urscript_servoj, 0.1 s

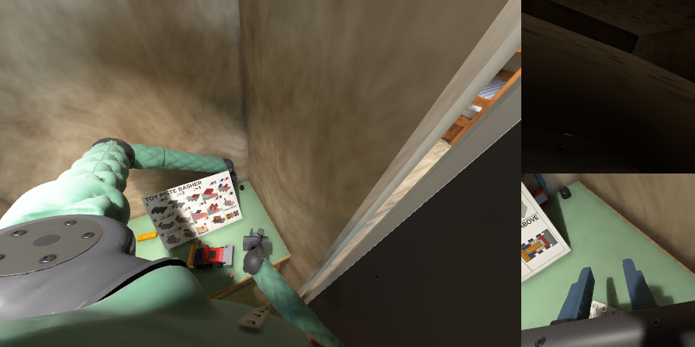R joints 5 11 -67 107 -34 -59 54, 487 228 97, 76 35 -54, 41 -91 -2, 35. L joints 59 59 -97 83 68 -55 91, 718 544 33, 5 10 -99, 84 -54 -1, 63. Torso joints 903. Base. Head 25 45. Camera 134 42 914, 64 30 -71, 42 -91 0
servoj([0.0877, 0.1889, -1.1633, 1.8738, -0.5920, -1.0248, 0.9411]) # right
rq_move(175) # right
servoj([1.0272, 1.0344, -1.6916, 1.4558, 1.1812, -0.9652, 1.5932]) # left
rq_move(110) # left
set_torso([0.903])
set_base([0.000, 0.000, 0.0000])
set_head([0.4366, 0.7855])

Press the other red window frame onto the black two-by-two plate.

servoj([1.0618, 1.0566, -1.7055, 1.4931, 1.1896, -0.9858, 1.6006]) # left
rq_move(132) # left
set_base([0.000, 0.000, 0.0001])
set_head([0.4345, 0.7848])
